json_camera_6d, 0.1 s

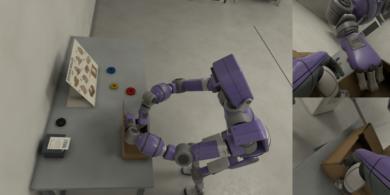R -57 170 1462, -50 36 79, 7 92 -38, 4, tips 18 38 123, 23 57 123, 4 56 123, -12 54 120. L -103 154 1395, -20 25 95, 3 97 -25, 37, tips 15 -21 124, 21 -72 125, 5 -73 125, -13 -73 121. Base. Camera 2054, 11 -63 -77
{"right": {"position": [-0.057, 0.170, 1.462], "rotation": [0.864, 0.131, 0.487, 0.074, 0.922, -0.379], "gripper": 0.004, "thumb": [0.018, 0.038, 0.123], "index": [0.023, 0.057, 0.123], "middle": [0.004, 0.056, 0.123], "ring": [-0.012, 0.054, 0.120]}, "left": {"position": [-0.103, 0.154, 1.395], "rotation": [0.980, 0.022, 0.199, 0.028, 0.968, -0.248], "gripper": 0.037, "thumb": [0.015, -0.021, 0.124], "index": [0.021, -0.072, 0.125], "middle": [0.005, -0.073, 0.125], "ring": [-0.013, -0.073, 0.121]}, "base": [0.000, 0.000, 0.000]}

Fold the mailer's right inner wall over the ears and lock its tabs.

{"right": {"position": [-0.058, 0.173, 1.469], "rotation": [0.867, 0.122, 0.484, 0.074, 0.928, -0.366], "gripper": 0.000, "thumb": [0.014, 0.063, 0.110], "index": [0.020, 0.046, 0.119], "middle": [0.004, 0.053, 0.122], "ring": [-0.012, 0.054, 0.120]}, "left": {"position": [-0.107, 0.159, 1.398], "rotation": [0.978, 0.012, 0.207, 0.040, 0.968, -0.246], "gripper": 0.037, "thumb": [0.015, -0.021, 0.124], "index": [0.021, -0.073, 0.125], "middle": [0.005, -0.073, 0.125], "ring": [-0.012, -0.073, 0.121]}, "base": [0.000, 0.000, 0.000]}
